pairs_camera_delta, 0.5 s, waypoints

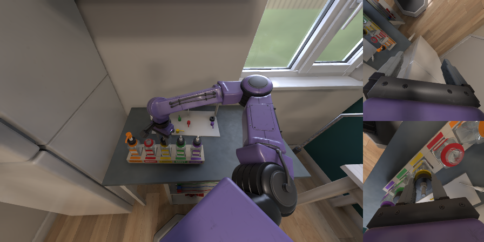R -84 95 601, 0 69 72, -85 -39 37, 38. L -399 64 105, 0 69 72, -79 44 -43, 94. Base. Head -38 46. Camera 654, 0 -69 -72

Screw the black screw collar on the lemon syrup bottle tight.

R: position x=+0 y=+1 z=+1 rotation rx=-0.1 ry=+0.2 rz=+0.3 grip=+15 | L: position x=+1 y=-1 z=+0 | base forward=+0 left=+0 turn_left=+0.0
